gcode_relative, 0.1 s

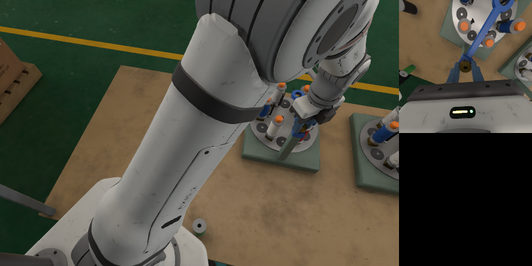R 569 -126 1044, 0 0 -100, 86 -51 0, 27. Base. Camera 118 -116 1605, 40 31 -86, 60 -80 -1

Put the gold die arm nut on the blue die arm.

G91 G1 X0.0 Y0.0 Z0.0 A0.0 B0.0 C-11.9 S0.2
